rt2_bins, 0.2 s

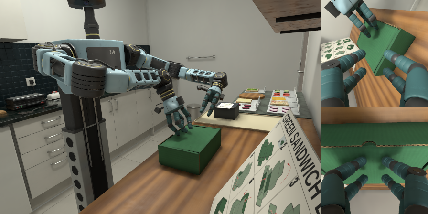R 492 11 959, 45 -2 -89, 4 100 -1, 24, tips 19 -21 131, 19 20 131, -19 21 131, -19 -20 131. L 531 173 1003, -4 -89 -46, -38 44 -81, 30, tips 19 23 131, 19 -23 131, -19 -23 131, -19 24 131. Base. Camera 808 -658 1247, -51 82 -25, 85 52 -6

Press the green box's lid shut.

0 128 128 147 128 128 128 119 128 115 127 128 140 128 128 140 128 128 116 128 129 158 123 172 124 115 113 128 139 128 128 117 128 128 117 128 128 140 128 128 128 128
